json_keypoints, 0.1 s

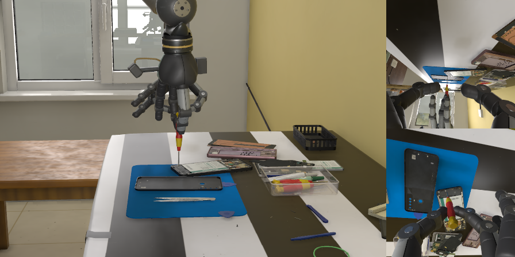R 344 59 806, 2 10 -99, -25 96 9, 6, tips 0 -12 144, 23 78 145, 0 11 146, -23 78 145. L 348 270 789, 0 -71 -71, 100 0 0, 29, tips 0 24 129, 23 -102 129, 0 -23 131, -23 -103 129. Base. Camera 322 -1054 1051, 4 97 -22, 100 -4 0
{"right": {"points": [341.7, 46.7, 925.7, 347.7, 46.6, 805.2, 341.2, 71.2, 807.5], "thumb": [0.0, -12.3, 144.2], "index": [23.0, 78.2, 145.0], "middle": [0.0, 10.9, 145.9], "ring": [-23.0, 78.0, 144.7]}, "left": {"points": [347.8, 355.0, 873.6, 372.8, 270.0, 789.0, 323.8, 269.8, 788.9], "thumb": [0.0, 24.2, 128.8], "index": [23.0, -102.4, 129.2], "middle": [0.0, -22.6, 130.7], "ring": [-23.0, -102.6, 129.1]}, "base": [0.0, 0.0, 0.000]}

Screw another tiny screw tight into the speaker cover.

{"right": {"points": [348.7, 48.5, 926.2, 351.1, 52.4, 805.8, 337.6, 67.0, 807.7], "thumb": [0.0, 5.8, 135.8], "index": [23.0, 77.9, 145.1], "middle": [0.0, -18.4, 129.6], "ring": [-23.0, 78.3, 144.6]}, "left": {"points": [347.8, 355.0, 872.9, 372.7, 270.2, 788.1, 323.6, 270.0, 788.0], "thumb": [0.0, 24.1, 128.8], "index": [23.0, -101.6, 130.0], "middle": [0.0, -22.7, 130.7], "ring": [-23.0, -102.6, 129.2]}}
